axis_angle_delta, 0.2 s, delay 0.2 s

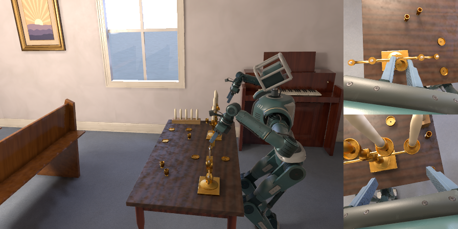R 308 -397 281, 41 0 -91, 1 -100 0, 110. L 400 425 303, 48 -13 -87, -25 -97 0, 24. Base. Camera 358 1755 930, 18 -92 -34, -98 -18 -3

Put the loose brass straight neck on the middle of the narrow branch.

right position: 0.0 0.0 0.0
left position: 1.5 -0.1 -2.0; rotation: -0.05 -0.78 0.63 0.1; gripper: 0.0
